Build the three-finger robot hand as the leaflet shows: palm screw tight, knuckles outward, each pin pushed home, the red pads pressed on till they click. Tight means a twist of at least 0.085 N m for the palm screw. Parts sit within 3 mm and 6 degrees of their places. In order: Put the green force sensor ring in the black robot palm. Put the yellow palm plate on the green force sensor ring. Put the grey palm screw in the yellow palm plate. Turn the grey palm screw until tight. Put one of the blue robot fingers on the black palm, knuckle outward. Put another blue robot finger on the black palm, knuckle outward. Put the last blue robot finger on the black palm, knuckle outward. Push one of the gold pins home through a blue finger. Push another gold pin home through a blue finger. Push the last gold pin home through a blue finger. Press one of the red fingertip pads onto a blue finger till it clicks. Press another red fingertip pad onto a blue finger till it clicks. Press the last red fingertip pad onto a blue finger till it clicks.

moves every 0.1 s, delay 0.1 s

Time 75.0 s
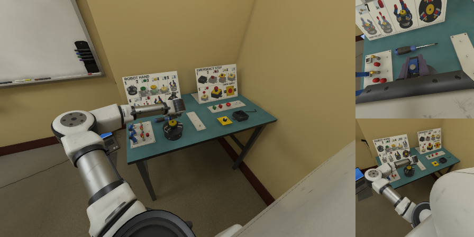C541 R487618404478570567595499532019e430559310 E474541

R500506500
R500505500
R500504500
R500503500
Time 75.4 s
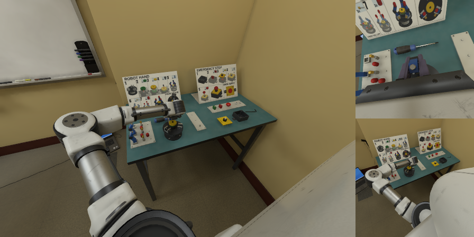C541 R487620404478570567595500532019e431560310 E474541

hold
hold
R500501500499500500515
R500499499499500500511
R501496496
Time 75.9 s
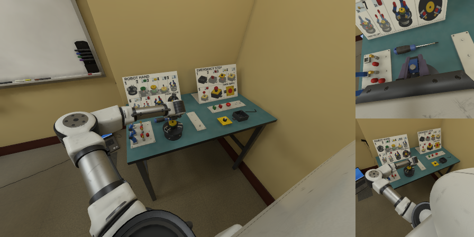C541 R487620404478571567595500532019e431560310 E474541

R503491492
R504481488501499499500
R504472485501498498500
R501461484502495493500e492482485
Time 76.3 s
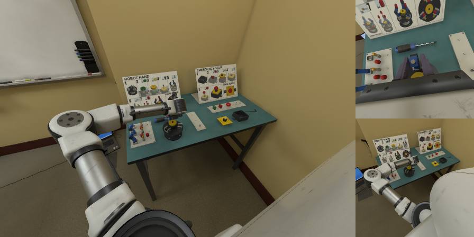C541 R489613400478570567594498533030e429557308 E474541

R497453487504491486516e488485480
R491448491506485478500e484492477
R486446495506481472500
R484445498506478468500
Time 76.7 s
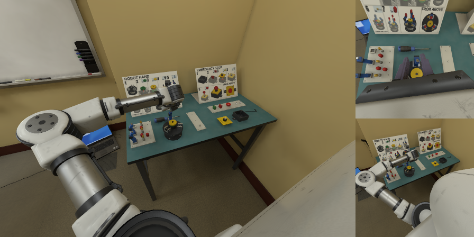C541 R486592395485571569581469549039e423553299 E474541

R483448499505477466500
R482458498504477466500e487509485
R482470498503476465500
R482483498501476465500
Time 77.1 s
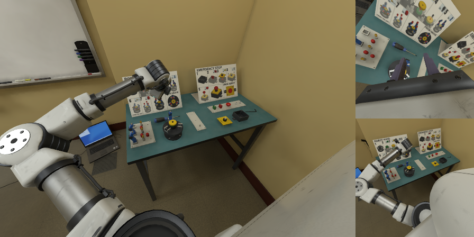C541 R479574394498571570536435567046e417557292 E474541

R481493498499476464500
R481498497497476464500e489525489
R481500496496475464500
R481500496494475464500
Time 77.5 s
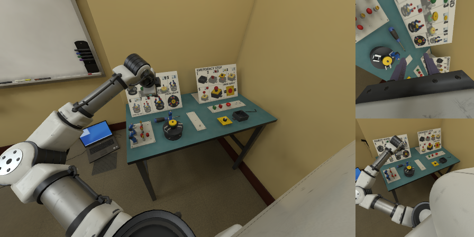C541 R471572393511571569475434571046e412568288 E474541

R482501497492475464500
R482500497490476465500e495517492
R481500496489476466500e495515494
R481500496487475466500e497514495
